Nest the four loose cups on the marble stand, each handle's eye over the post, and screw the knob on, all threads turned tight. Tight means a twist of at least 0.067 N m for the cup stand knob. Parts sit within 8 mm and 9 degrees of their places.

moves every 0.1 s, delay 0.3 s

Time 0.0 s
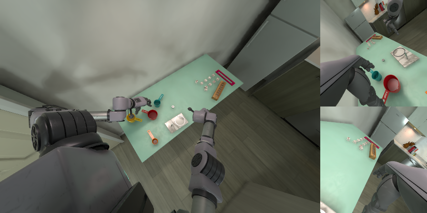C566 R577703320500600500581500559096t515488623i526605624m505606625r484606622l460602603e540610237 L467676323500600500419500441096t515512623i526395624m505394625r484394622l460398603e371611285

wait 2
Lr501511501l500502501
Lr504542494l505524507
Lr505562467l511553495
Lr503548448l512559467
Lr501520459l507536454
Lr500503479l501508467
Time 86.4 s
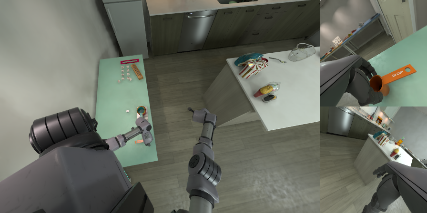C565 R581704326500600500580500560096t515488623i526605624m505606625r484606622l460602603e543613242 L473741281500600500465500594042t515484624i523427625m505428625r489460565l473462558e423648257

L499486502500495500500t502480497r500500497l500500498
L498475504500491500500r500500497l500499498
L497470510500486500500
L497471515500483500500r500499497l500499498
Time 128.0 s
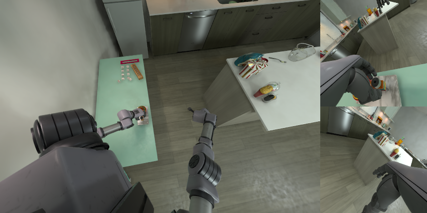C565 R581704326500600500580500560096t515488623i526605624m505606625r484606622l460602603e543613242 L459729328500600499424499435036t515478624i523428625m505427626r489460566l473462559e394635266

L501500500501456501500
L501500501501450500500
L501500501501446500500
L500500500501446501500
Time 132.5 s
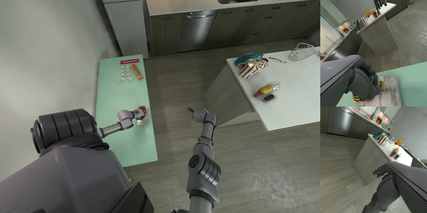C565 R581704326500600500580500560096t515488623i526605624m505606625r484606622l460602603e543613242 L460729328499600501415500448017t515470624i522437625m505438625r488457556l472460551e393634267

L501500500498551500500
L501500500498555499500
L501500500499555499500
L501500500499555500500
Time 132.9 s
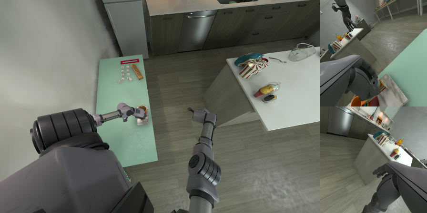C565 R581704326500600500580500560096t515488623i526605624m505606625r484606622l460602603e543613242 L459729328499600501400499507017t515470624i522438625m505439625r488457556l472460551e392631285

L501500500499556501500
L501500500499555501500
L500500500499555501500
L500500499499555502500
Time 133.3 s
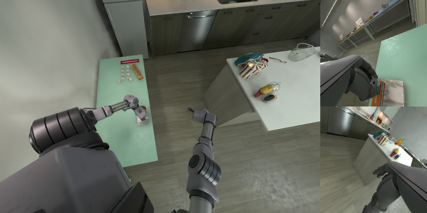C565 R581704326500600500580500560096t515488623i526605624m505606625r484606622l460602603e543613242 L460729328501600501436500577017t515470624i522437625m505439625r488457556l472460551e405636296

L501500499500552502500
L501499499500536502500
L501499499499515501500
L499500500500503501500t502484496i499508498m500507498
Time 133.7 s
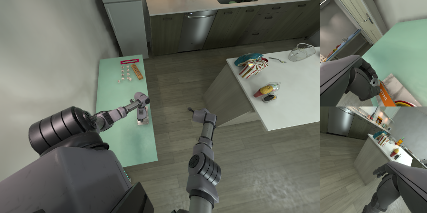C565 R581704326500600500580500560096t515488623i526605624m505606625r484606622l460602603e543613242 L459729328501600500511499599017t515470624i522437625m505439625r488457556l472460551e425645294

L499500500500500501500t502487496i499507498m500505498
Lt502490497i500505498m500504498
L500500500500499500500t500496499i500502499m500502499
L500500500500497500500t499500500i500499500m500500499
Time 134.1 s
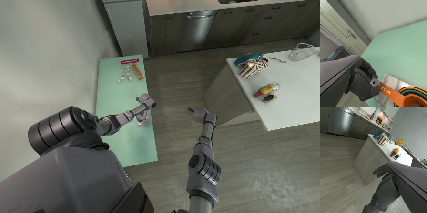C565 R581704326500600500580500560096t515488623i526605624m505606625r484606622l460602603e543613242 L460729328501600500542500591017t515470624i522437625m505438625r488457556l472460551e432647290

L500500500500496500500m500499500
L500500500500495500500t500501500
L500500500500492500500i500499500m500499500
L500500500500487500500t500502500i500497500m500498500
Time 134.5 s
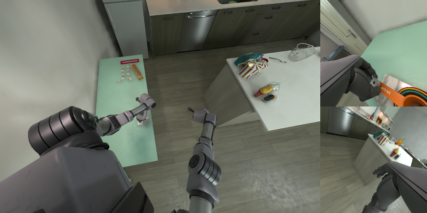C565 R581704326500600500580500560096t515488623i526605624m505606625r484606622l460602603e543613242 L460729328500600500540500592020t515471624i522436625m505437625r488457556l472460551e432647291

L500500501500472500500t500506500i501494500m500493500r500501502l500501502
L500500500500457500500t501507500i501493500m500492500r500502506l500501504
L499500501500448500500t501504500r500503507l500501504
L500500500500445500500r500501506l500501504
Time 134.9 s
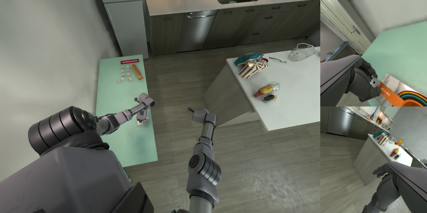C565 R581704326500600500580500560096t515488623i526605624m505606625r484606622l460602603e543613242 L460729328500600500528500596023t514473624i522434625m505436625r488457556l472460551e430646292

L500499500500446499500r500500504l500501504
L500499500500446499500r500500503l500501503
L500500500500446499500l500501502
L500500499501445499500
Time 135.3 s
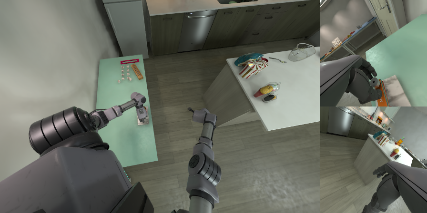C565 R581704326500600500580500560096t515488623i526605624m505606625r484606622l460602603e543613242 L460729328499600500460499592036t515479624i523428625m505428625r489460563l473461556e413640296

L500500499501446499500
L500500499501447499500
L501500500501452499500
L501500500502457499500
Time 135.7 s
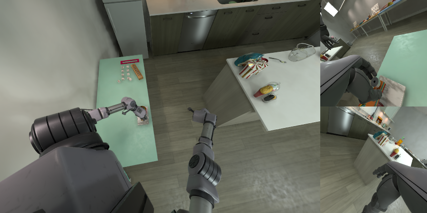C565 R581704326500600500580500560096t515488623i526605624m505606625r484606622l460602603e543613242 L460729328498600500407499536036t515479624i523427625m505428625r489460566l473463559e396632291

L501500500502459500500
L501500499502461500500
L501500499501463500500
L501500500501464500500
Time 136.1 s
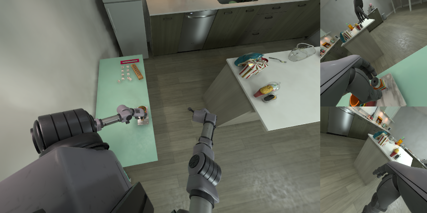C565 R581704326500600500580500560096t515488623i526605624m505606625r484606622l460602603e543613242 L460729328499600499409499459036t515479624i523427625m505428625r489460566l473463559e393634270

L502500500502462500500
L502500500502459500500
L501500500501455500500
L501500501501451500500
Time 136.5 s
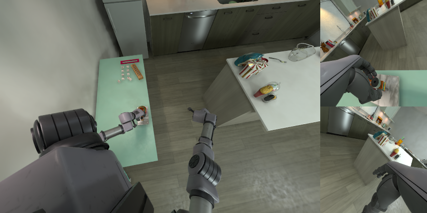C565 R581704326500600500580500560096t515488623i526605624m505606625r484606622l460602603e543613242 L460729328500600498438499422036t515479624i523427625m505428625r489460566l473463559e398637260

L501500500501447501500
L501500500501446501500
L501499500500445501500
L501500500500446501500
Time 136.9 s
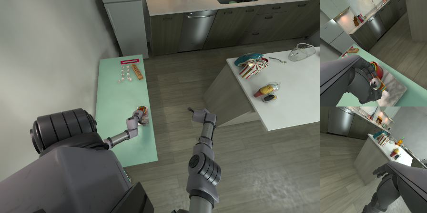C565 R581704326500600500580500560096t515488623i526605624m505606625r484606622l460602603e543613242 L460729328501600500507499400036t515479624i523427625m505428625r489460566l473463559e413644252

L501500500500446501500
L501500500499446501500
L501499500499446501500
L501499500499446501500
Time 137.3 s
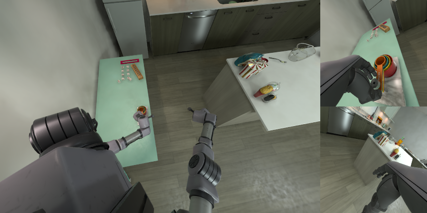C565 R581704326500600500580500560096t515488623i526605624m505606625r484606622l460602603e543613242 L460729328501600500570500428036t515479624i523427625m505428625r489460566l473463559e426649255

L500500500499455501500
L500499501499472500500
L500500499499486500500
hold
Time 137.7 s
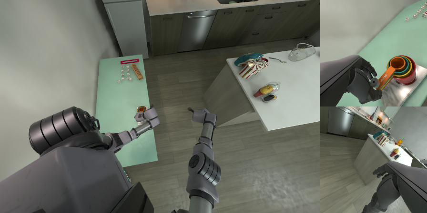C565 R581704326500600500580500560096t515488623i526605624m505606625r484606622l460602603e543613242 L460729328500600501600500500036t515479624i523427625m505428625r489460566l473463559e439651269

hold
hold
L500500501500501500500t500498500i500502500m500501500
L500500500500503500500t500495500i500505500m500505500
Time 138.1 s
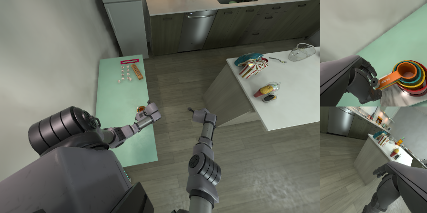C565 R581704326500600500580500560096t515488623i526605624m505606625r484606622l460602603e543613242 L460729328500600500596500527036t515479624i523427625m505428625r489460566l473463559e440651274

L500500500500503500500t500495500
L500500499499503500500t500495500i500505500m500505500
L500500500500503500500t500496500i500505500m500505500
L500500500500504500500t500496500i500505500m500505500
L500500500500507500500t500496500i499505500m500499500
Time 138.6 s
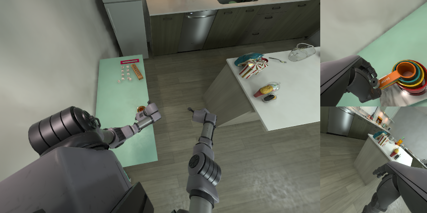C565 R581704326500600500580500560096t515488623i526605624m505606625r484606622l460602603e543613242 L460729328500600500597500524028t515475624i522432625m505432625r489460566l473463559e440651274

L500500500500513500500t499500500i500501500m500501500
L500501500500529500500t500492497i500504498m500505498r500500499l500500499
L500501500500545500500t501484495i499508497m500509497r500500497l500500497
L500500499500552500500t502478492i499511496m500511495
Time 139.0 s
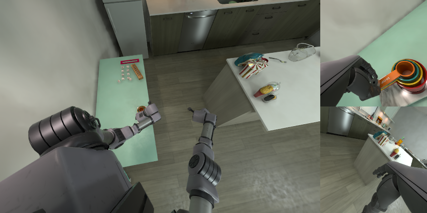C565 R581704326500600500580500560096t515488623i526605624m505606625r484606622l460602603e543613242 L460729328500600500598500517020t515471625i522436626m505435626r489460566l473463559e440651273

L499500499500554500500i499510497r500500497l500500497
L499500499500554500500r500500497
L499500500500554499500l500500498
L499500500501555499500r500500497l500499498
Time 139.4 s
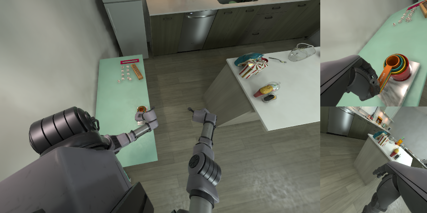C565 R581704326500600500580500560096t515488623i526605624m505606625r484606622l460602603e543613242 L460729328500600499592500461017t516469624i522438625m505436625r489460563l473463557e434651261

L499500500501555499500
L499500500500554499500r500499497l500499498
L499500501500553499500
L499500501500548499500
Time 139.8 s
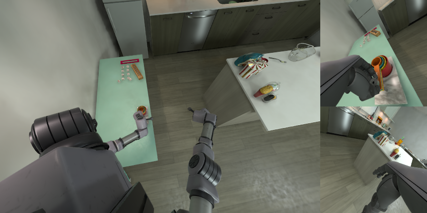C565 R581704326500600500580500560096t515488623i526605624m505606625r484606622l460602603e543613242 L460729328499600500527500404016t516468624i522438625m505437625r489460559l473462554e414644252

L499500500500541499500m500510496r500499499l500499499
L500500500500538499500
L500500501499536500500
L500500501499535500500r500499499l500499499
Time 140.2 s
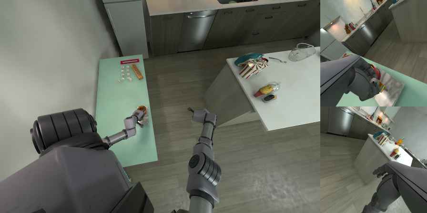C565 R581704326500600500580500560096t515488623i526605624m505606625r484606622l460602603e543613242 L460729328499600500462500407016t516469624i522438625m505437625r488459557l473461552e403640255

L500500501500536500500
L500500500500538500500
L500500500499541500500
L500500500498544500500
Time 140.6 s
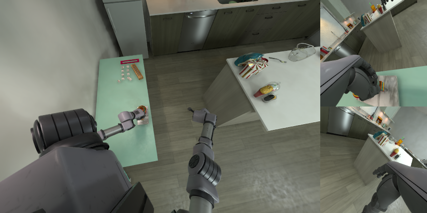C565 R581704326500600500580500560096t515488623i526605624m505606625r484606622l460602603e543613242 L460729328499600500420500440016t516469624i522438625m505437625r488458556l472460551e395636265

L500500500498549500500
L501499500499544499500
L501499500499524499500
hold
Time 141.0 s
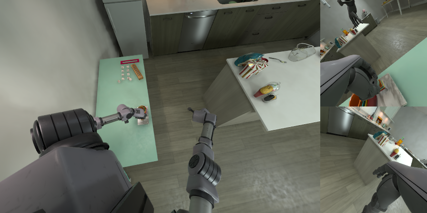C565 R581704326500600500580500560096t515488623i526605624m505606625r484606622l460602603e543613242 L460729328499600501400499502016t516469624i522438625m505437625r488457556l472460551e393631286

Lt500486495i500507498m500508497
Lt500487496i500506498m500507498
L500500500500502500500t500486496
L500501500500506500500
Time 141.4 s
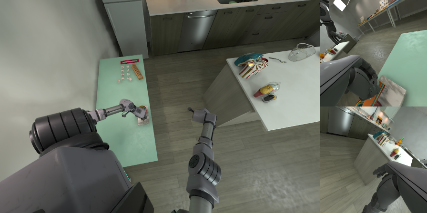C565 R581704326500600500580500560096t515488623i526605624m505606625r484606622l460602603e543613242 L460729328500600500406500533016t516469624i522438625m505437625r488457556l472460551e395632291

L500502501500510501500
L500502500499514501500t501485495m500508497
L500502500500517500500t501483495i499508498m500509497
L500502500500518500500t501480493i499509497m500510496
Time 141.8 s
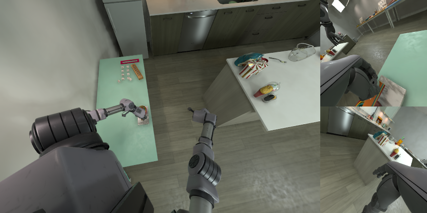C565 R581704326500600500580500560096t515488623i526605624m505606625r484606622l460602603e543613242 L460729328500600500407500536017t515469624i522438625m505436625r488457556l472460551e396632291

L500502500500519500500t501479493m500511496
L500502500499519500500
L500502500499518501500m500510496
L501502500500518501500
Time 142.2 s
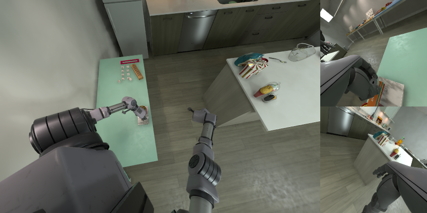C565 R581704326500600500580500560096t515488623i526605624m505606625r484606622l460602603e543613242 L460729328500600500418500557016t515469624i522438625m505437625r488457556l472460551e400634294

L501502499500519500500
L500502499500519500500
L500500500500496500500
hold
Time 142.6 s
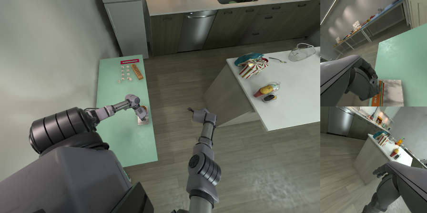C565 R581704326500600500580500560096t515488623i526605624m505606625r484606622l460602603e543613242 L460729328500600500436500577016t516469624i522438625m505437625r488457556l472460551e406637296

hold
hold
hold
Lt502484495i500507498m500509497
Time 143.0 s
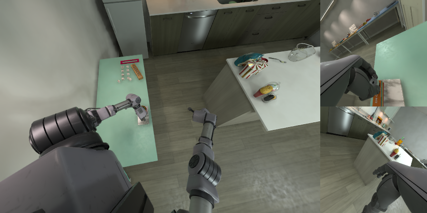C565 R580704326500600500580500560096t515488623i526605624m505606625r484606622l460602603e543613242 L460729328500600500439500579016t515468624i522438625m505436625r488457556l472460551e407637296

Lt501487496i500506499m500508497
L500501500500502500500
L500502500500503500500t501485495m500509497
L500502500500504500500t502483494i500508497m500510496
L500502499500505501500t502480493i499509497m500511496
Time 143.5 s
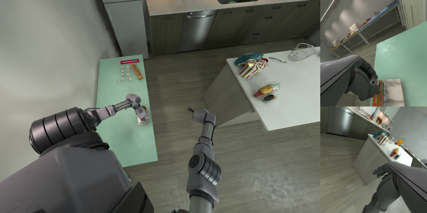C565 R581704326500600500580500560096t515488623i526605624m505606625r484606622l460602603e543613242 L460729328500600500439500579017t515469624i522438625m505436625r488457556l472460551e407637296

L500502499500506501500
L500502499500507500500t501479493
L500502499500507500500
L500502499500507500500
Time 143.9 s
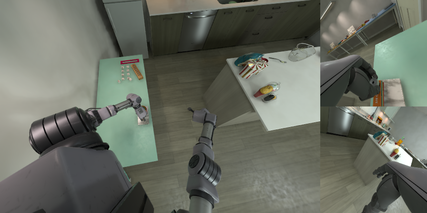C565 R581704326500600500580500560096t515488623i526605624m505606625r484606622l460602603e543613242 L460729328500600500443500582016t515469624i522438625m505437625r488457556l472460551e409638296

L500502499500507500500
L500502499500507501500
L500502499500506501500
L500502499500504500500
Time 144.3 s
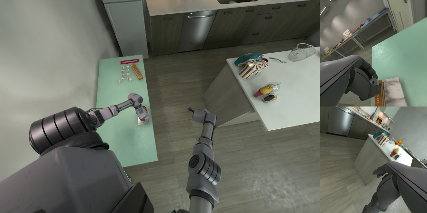C565 R581704326500600500580500560096t515488623i526605624m505606625r484606622l460602603e543613242 L460729328500600500452500588016t517469624i522438625m505437625r488457556l472460551e412639296

L499502499500503500500
L499502499500503500500
hold
L499503499500502500500t498480493m500509496
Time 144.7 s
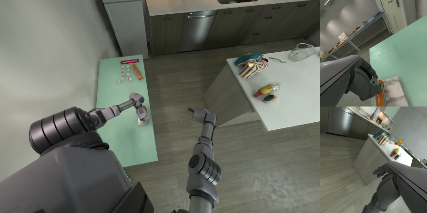C565 R581704326500600500580500560096t515488623i526605624m505606625r484606622l460602603e543613242 L460729328500600500458500591016t517469624i522438625m505438625r488457556l472460551e413640296

L500502499500503501500
L500502499500503501500
L500503499500503500500
L499502499500503500500
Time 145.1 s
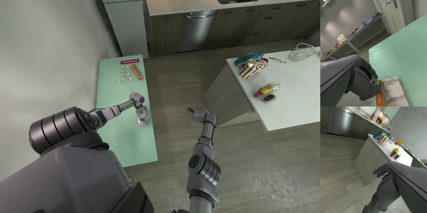C565 R581704326500600500580500560096t515488623i526605624m505606625r484606622l460602603e543613242 L460729328500600500461500592016t517469624i522438625m505438625r488457556l472460551e414640296

L500502499500503500500
hold
L500502499500502500500
hold
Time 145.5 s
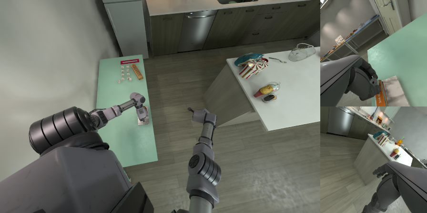C565 R581704326500600500580500560096t515488623i526605624m505606625r484606622l460602603e543613242 L460729328500600500464500593016t517469624i522438625m505437624r488457556l472460551e415641296

L500500500500500500500
hold
Lt497479493
hold
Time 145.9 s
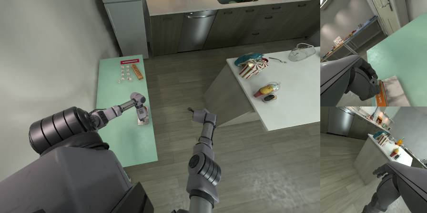C565 R581704326500600500580500560096t515488623i526605624m505606625r484606622l460602603e543613242 L460729328500600500466500594016t517469624i522438625m505438624r488457556l472460551e415641296

hold
hold
Lt502480493m500511496
Lt502484495i500507498m500509497
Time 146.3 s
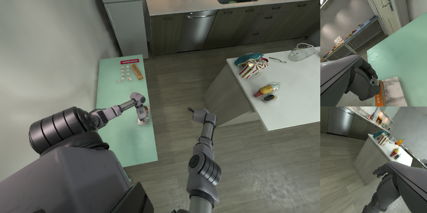C565 R581704326500600500580500560096t515488623i526605624m505606625r484606622l460602603e543613242 L460729328500600500466500594016t514468624i522438625m505436625r488457556l472460551e415641296

L500500499t500494498i500503499m500504499
Lt499500500i500499500m500500499
L500499500t499500500m500499500
L500498500t499500500i500499500m500499500
L500497500i500499500m500499500
L500495500t500502500i500497500m500497500
